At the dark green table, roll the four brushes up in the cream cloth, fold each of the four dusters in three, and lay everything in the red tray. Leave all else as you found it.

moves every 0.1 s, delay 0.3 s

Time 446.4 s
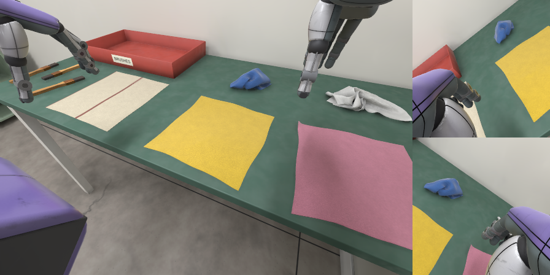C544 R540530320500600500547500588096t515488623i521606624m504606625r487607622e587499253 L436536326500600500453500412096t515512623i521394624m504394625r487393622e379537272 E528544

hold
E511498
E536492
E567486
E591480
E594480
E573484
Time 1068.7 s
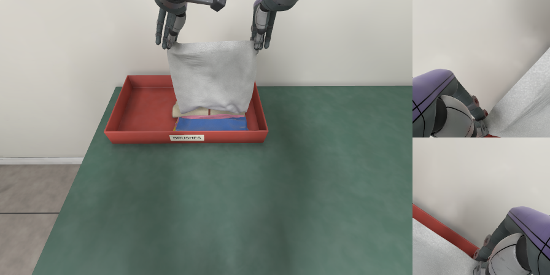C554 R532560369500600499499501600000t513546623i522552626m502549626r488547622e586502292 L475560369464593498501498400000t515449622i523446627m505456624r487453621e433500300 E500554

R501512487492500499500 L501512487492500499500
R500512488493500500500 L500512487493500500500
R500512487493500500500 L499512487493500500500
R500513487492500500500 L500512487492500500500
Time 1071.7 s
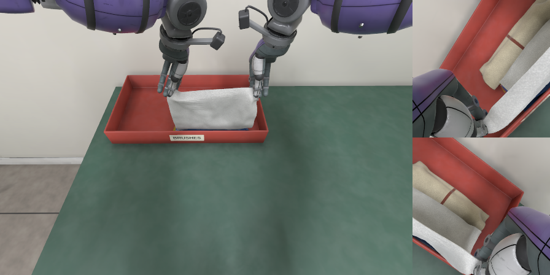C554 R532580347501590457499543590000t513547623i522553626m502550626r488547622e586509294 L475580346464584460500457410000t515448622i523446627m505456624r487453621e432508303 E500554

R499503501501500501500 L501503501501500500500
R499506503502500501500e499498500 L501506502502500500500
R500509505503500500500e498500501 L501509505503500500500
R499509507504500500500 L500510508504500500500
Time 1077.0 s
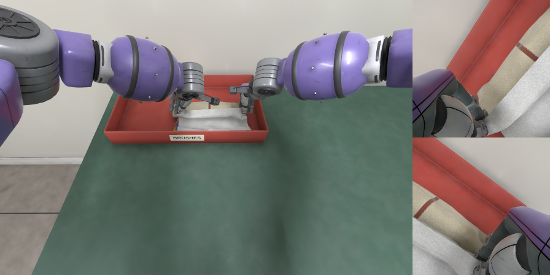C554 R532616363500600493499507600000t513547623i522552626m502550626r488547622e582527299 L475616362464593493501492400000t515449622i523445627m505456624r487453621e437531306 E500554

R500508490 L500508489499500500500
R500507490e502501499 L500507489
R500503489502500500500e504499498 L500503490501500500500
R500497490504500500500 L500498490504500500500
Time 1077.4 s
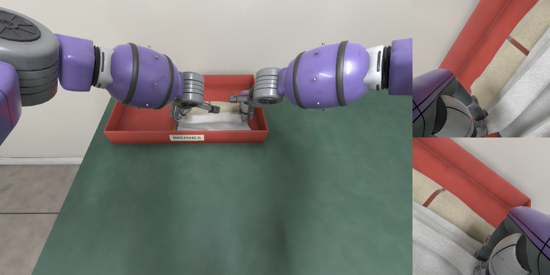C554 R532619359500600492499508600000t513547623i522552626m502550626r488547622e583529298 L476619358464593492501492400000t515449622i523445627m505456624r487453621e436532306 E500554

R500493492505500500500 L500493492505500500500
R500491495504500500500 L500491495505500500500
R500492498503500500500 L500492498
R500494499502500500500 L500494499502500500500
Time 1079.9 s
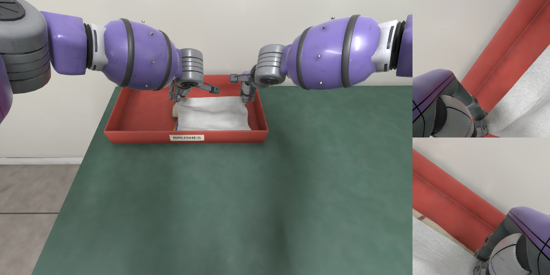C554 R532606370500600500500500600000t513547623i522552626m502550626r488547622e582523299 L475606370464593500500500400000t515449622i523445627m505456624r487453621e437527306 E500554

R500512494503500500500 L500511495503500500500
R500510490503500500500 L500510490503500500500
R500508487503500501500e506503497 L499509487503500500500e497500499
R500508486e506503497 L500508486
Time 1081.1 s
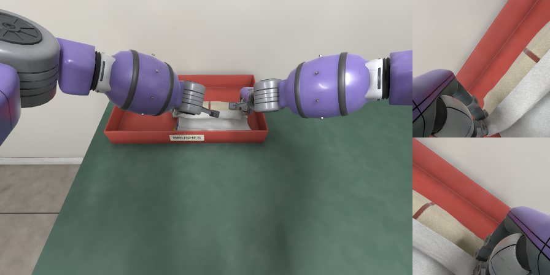C554 R532617364500599511500489599000t513547623i522552626m502550626r488547622e585532297 L475617363464593510500511401000t515449622i523445627m505456624r487453621e436533306 E500554

R501499493 L500500492e494505498
R500498496 L500498496e493506498
L500498499e496504499
R500499499
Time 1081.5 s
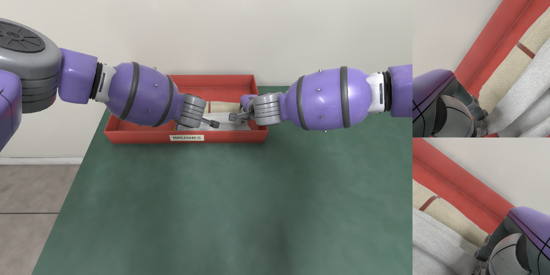C554 R532620358500599514500486599000t513547623i522552626m502550626r488547622e588535295 L475620358464593513501514401000t515449622i523445627m505457624r487453621e434535305 E500554

hold
hold
hold
hold
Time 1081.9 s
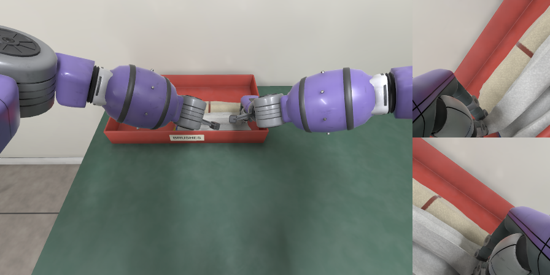C554 R532619357500599514500486599000t513547623i522552626m502550626r488547622e589535295 L475619357464593513501514401000t515449622i523445627m505457624r487453621e433536305 E500554

R500499501t506531482i496475487m503490493r500501500 L500499500t505473484i496524489m501506496r500499501
Rt504515492i498487494m502498496r500507500 L500498501t503489493i497512495m500497499r500494501
R499498501499500500500t502494500i499503499m500507499r500512500 L500497501499500500500t501511501i498499498m500489501r500492500
R499498501498500500500t501484502i499511500m499510499e497493502 L500497501498500500500t501520503i499494499m501486502r500489500
R500497502498500500500t501481503i498511499m500511500r500508500 L500497501498500500500t501524504i500491499m500486502r501492499
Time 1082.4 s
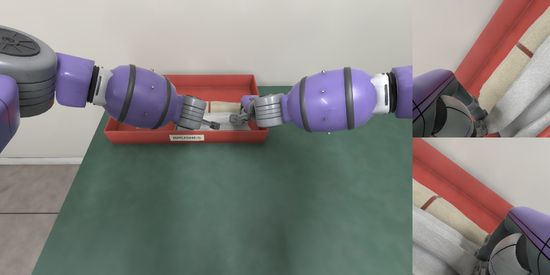C554 R532619358500599514500486599000t514548623i523553626m505552626r488549622e589535295 L475619357464593513501514401000t514448621i522445627m503456623r487451622e433536305 E500554

R500497502t501486502i499507499m500506500r500506500 L500497502t501527505i498491499m499486503r500493500
R500498501499500500500t500496500i499501499m500501500 L500499501499501500500t500515502i499497499m500491502
Rt500501500r500502500 Lt500501500i499500500
L499499500499500500500t500496500i500502501r500499500
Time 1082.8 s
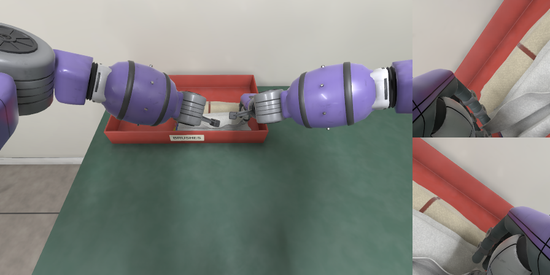C554 R532618358500599512500488599016t515532624i521563626m504563625r488560622e588533296 L475618358464593511501512401010t515465624i522438625m504443624r488441621e433535305 E500554

hold
hold
Lt500499500
hold
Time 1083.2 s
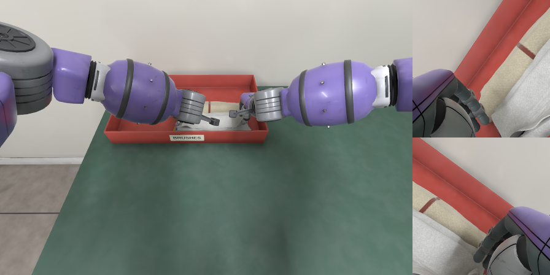C554 R532618359500599511500489599017t515531625i520563625m504562625r487563622e588532296 L475618358464593510500510401018t515470624i521437626m504437625r487437621e433535305 E500554

hold
R500496500498500500500 L501497500499500500500
R500492500496500500500 L501493500497500500500
R500487501495500500500 L501488501496500500500
R500485501494500500500 L500486501494500500500
R500484501493499500500 L500484501493500500500
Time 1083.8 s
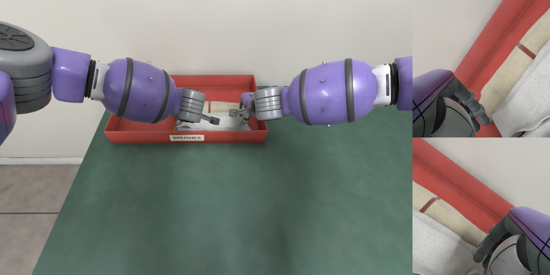C554 R532617358500600510500490600016t515531625i520563625m504562625r487563622e588532296 L475617358464593509500509400017t516469624i521438626m504437625r487437621e433535305 E500554

R500483501492499500500 L500483501493500500500
R500484501492500500500e495481502 L500483501492500500500
R500484501491500500500 L500484501491500500500
R500484501491500500500 L500484500491500500500
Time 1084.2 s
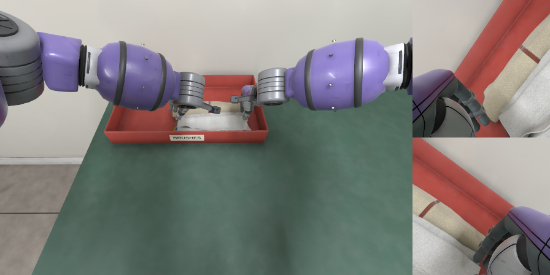C554 R532611358500600500499500600016t515531625i520563625m504562625r487563622e587526296 L476611358464593501500501400017t516469624i521438626m504437625r487437621e432531305 E500554

R501483500491500500500 L500484500491500500500
R501484499491500500500 L500484499491500500500e503489501
R500484499490500500500 L500485499491499500500e504489501
R500486499490500500500 L500486499491499500500
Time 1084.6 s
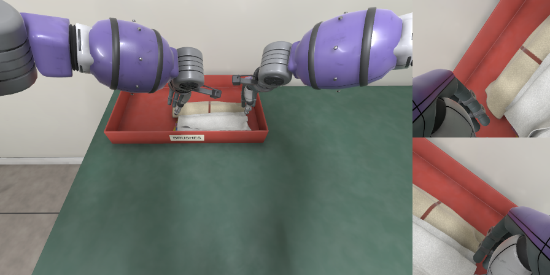C554 R532603358500599486499514599016t515531625i520563625m504562625r487563622e585518297 L476603358464593488500487401017t516469624i521438626m504437625r487437621e431526305 E500554

R499487499491500500500 L500487499491500500500
R499491498493500500500 L500490498493500500500
R500494499495500500500 L500494498495500500500
R501497499 L500497499
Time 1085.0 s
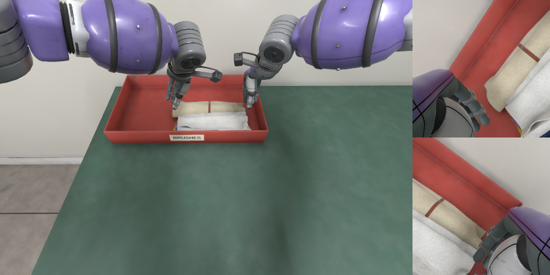C554 R533597357500597474499526597016t515531625i520563625m504562625r487563622e584516297 L475598357464591477501475403017t516469624i521438626m504437625r487437621e433522305 E500554

hold
hold
hold
R502497497501500500500t500494500i501505501m500506501r500506500 L497497497501500499500t499505500i500494500m500494500r500494500
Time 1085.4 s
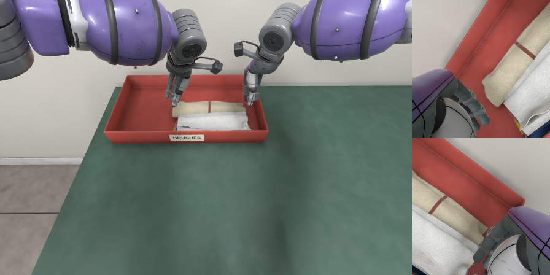C554 R532595356500595468499532595016t515531625i520563625m504562625r487563622e583515298 L475595356465589471501469405017t516469624i521438626m504437625r487437621e433521305 E500554

R504493493502501499500t500488500i501511501m500512501r500510500 L494492493501499497500t499511500i500489500m500489500r500489500
R507488489503501499500t500484500i500515500m500516500r500511500 L491487490502498495500t500516500i500484500m500485500r500485500
R509486486503501500500t500483500i500517500m500517500r500513500e515487488 L489485487503497493500t500517500i500483500m500483500r500484500
R511485485503501500500t500482500i500517500m500517500r500515500e517487486 L487485485504497493500t500518500i500483500m500483500r500483500
R510485484504502500500t500482500i500517500m500517500r500518500e516488486 L487485485503497493500t500518500i500483500m500483500r500482500
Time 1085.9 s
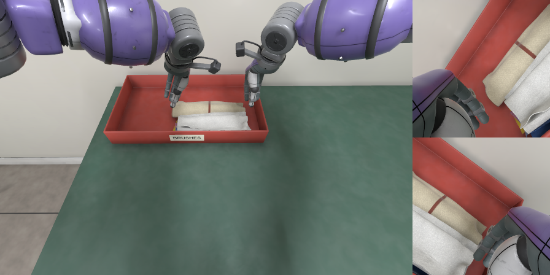C554 R533594355500595470500530595028t515526625i521568626m504568626r487569622e584514296 L474594354466590472501470404027t515474624i521432626m504432625r487431621e430520304 E500554

R510488483504502499500t500482499i500517499m500517499r500520500e517490485 L487487484503497493500t500517500i500483500m500483500r500483500
R511488482503501499500t500484498i500515498m500516499r500516500e518492484 L486488484503497492500t500516498i500485498m500484499r500487500
R512491482503501500500m500510500r500510499e516494485 L486490482503497493500r500492500
R512492482503502500500r500507499e518497484 L486491482503497494500m500495500r500494500
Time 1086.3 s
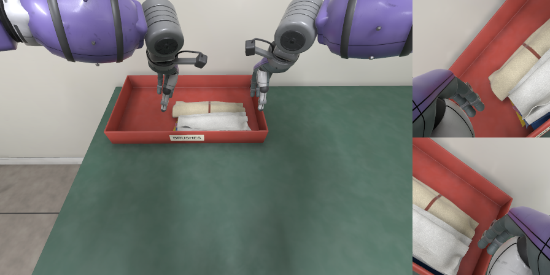C554 R537588349500597475501525597073t515503625i521591626m504591626r487588622e591509291 L470588349476594475502475403072t515496625i521409626m504410626r487409622e418517300 E500554

R512492481503502500500e519502483 L487492482504497495500
R512494480503501500500r500502500e521508482 L486494481503498496500
R512493480503501500500e520507481 L486494480503498497500
R512494481503502499500 L487495480503498497500
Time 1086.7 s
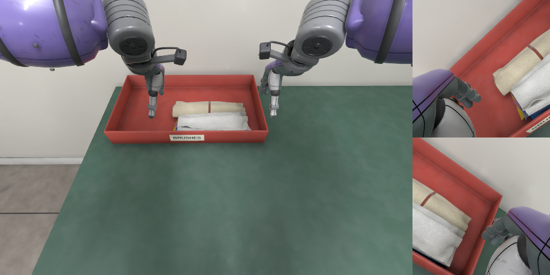C554 R543583341500598481504519598096t515488623i521605624m504606625r487606621e601507282 L464583341488597480504481402096t515512623i521395624m504394625r487394622e404515290 E500554

R512495481503502499500 L487494480503498497500
R512497480502502500500 L487496480502498497500
R512497480502502500500 L487496480502497497500
R512497480502501500500 L488497479503497497500
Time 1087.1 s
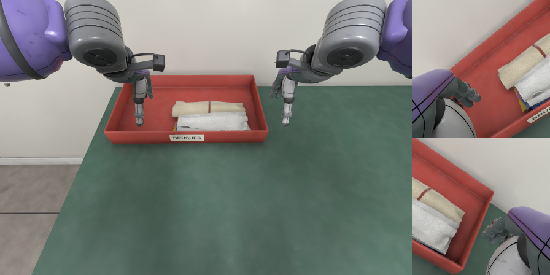C554 R547581334499599485506515599096t515487623i521605624m504606626r487607621e607509276 L459581334493599485506485401096t515512623i521394624m504393625r487393622e397515284 E500554

R511497481502501500500 L488498481503498498500
R510498483502501500500 L489499483502499498500
R507500488501501499500 L493499487501499498500
R505500491501501499500 L495500491
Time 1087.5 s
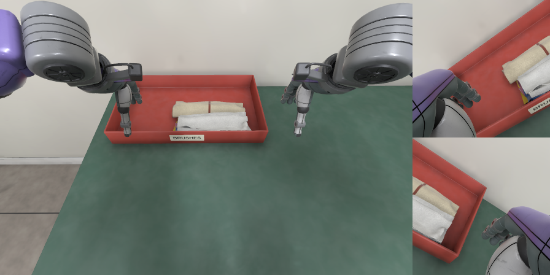C554 R553579325499599490509511599096t515487623i521605624m504606626r487607622e615512265 L453579325498599490509490401096t515512623i521394624m504393625r487393622e387518273 E500554

hold
L499501499500500500500
hold
hold
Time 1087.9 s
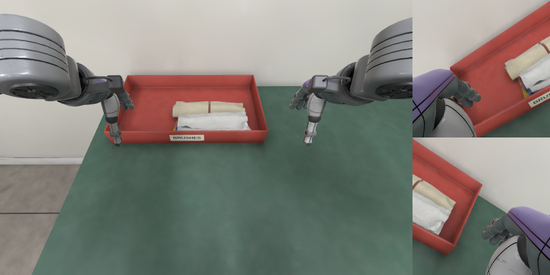C554 R555579320500600492510508599096t515487623i521605624m504606626r487607622e617514261 L451579320501600491510491401096t515512623i521394624m504393625r487393622e384519268 E500554

R500500500
hold
hold
hold
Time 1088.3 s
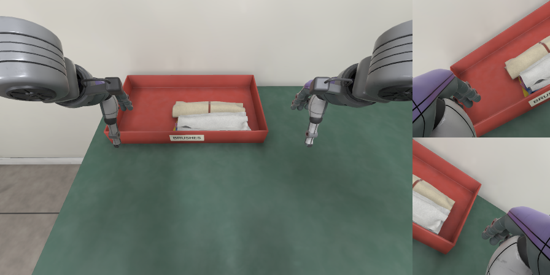C554 R555579320500600492510508599096t515487623i521605624m504606626r487607622e617514261 L450579320501600491510491401096t515512623i521394624m504393625r487393622e384519268 E500554

hold
hold
hold
hold
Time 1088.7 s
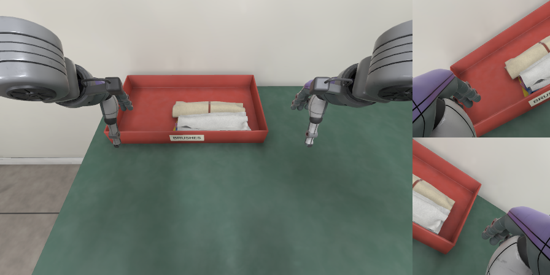C554 R555579320500600492510508599096t515487623i521605624m504606626r487607622e617514261 L450579320501600491510491401096t515512623i521394624m504393625r487393622e384519268 E500554

hold
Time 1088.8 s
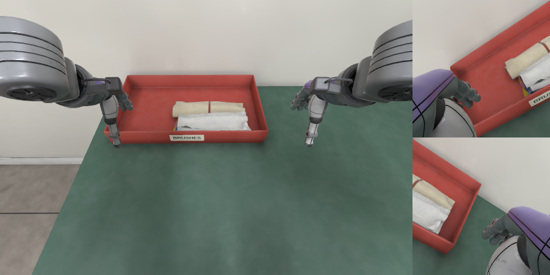C554 R555579320500600492510508599096t515487623i521605624m504606626r487607622e617514261 L450579320501600491510491401096t515512623i521394624m504393625r487393622e384519268 E500554

hold
hold
hold
hold
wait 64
done
